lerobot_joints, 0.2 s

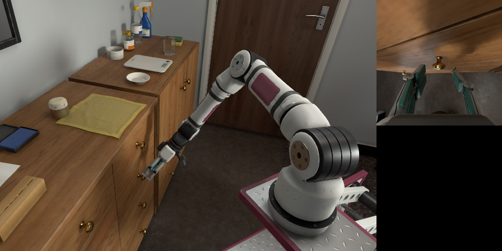R joints 106 79 27 90 47 19 -94, 506 -543 571, 63 -10 -77, -63 -64 -43, 60. Torso joints 318. Camera 863 263 1406, -45 -70 -56, -86 51 7
{"j1.pos": 106.4, "j2.pos": 78.9, "j3.pos": 27.0, "j4.pos": 90.3, "j5.pos": 46.6, "j6.pos": 18.8, "j7.pos": -93.9, "grip.pos": 50, "t1.pos": 317.6}

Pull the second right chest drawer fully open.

{"j1.pos": 105.6, "j2.pos": 80.0, "j3.pos": 27.3, "j4.pos": 89.1, "j5.pos": 46.7, "j6.pos": 18.1, "j7.pos": -93.8, "grip.pos": 50, "t1.pos": 317.7}
